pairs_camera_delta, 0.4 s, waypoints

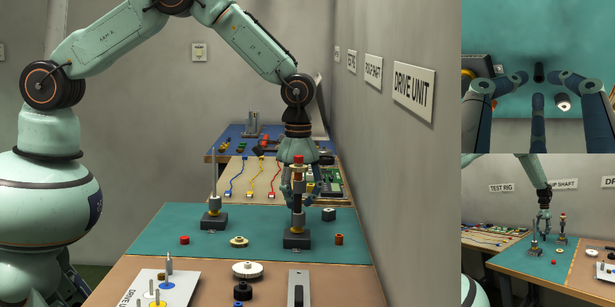R 151 107 1275, 0 98 20, 60 -16 78, 30, tips 0 -23 147, 20 11 146, -20 11 146. Base. Camera 1230, 0 -98 -20

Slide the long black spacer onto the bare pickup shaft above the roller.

position x=-3 y=+20 z=+6 grip=-7 thumb thumb_x=+0 thumb_y=+5 thumb_z=+0 index index_x=-4 index_y=-2 index_z=+0 middle middle_x=+4 middle_y=-2 middle_z=+0
